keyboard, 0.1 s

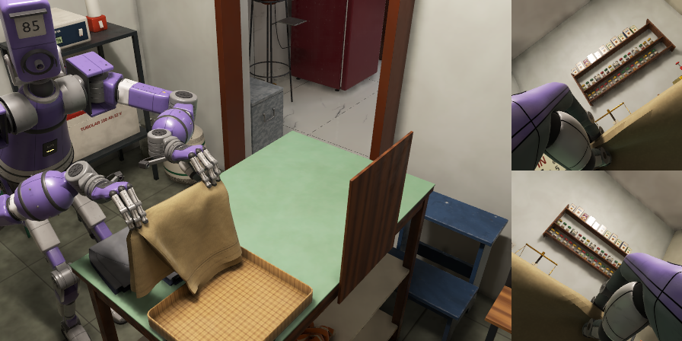R -279 709 897, 59 57 -56, 41 -82 -40, 4, tips 15 31 125, 21 51 126, 2 50 127, -13 48 122. L -133 709 1048, 60 57 -56, -41 82 40, 3, tips 16 -32 124, 22 -51 126, 5 -50 127, -13 -48 122. Base. Camera 1766, -1 54 84, 100 2 0

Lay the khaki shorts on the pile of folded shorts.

R> a3 f6 w2 x4 L> a3 f7 w4 x3
